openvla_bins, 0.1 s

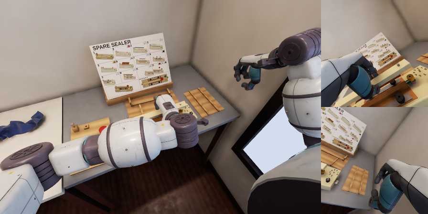R 351 -101 646, 1 66 75, -17 -74 65, 10, tips 24 37 133, 26 80 136, 9 55 92. L 6 19 693, -21 27 94, 35 92 -18, 23, tips 21 -36 153, 33 -79 154, 9 -80 153. Base. Head -24 48. Camera 1496, 0 -66 -75

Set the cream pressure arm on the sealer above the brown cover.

128 128 128 128 128 128 22 128 128 128 128 128 128 128 128 128 128 129 130 128 128 128 17 128 128 128 128 128 128 128 128 128 128 128 128 128 128
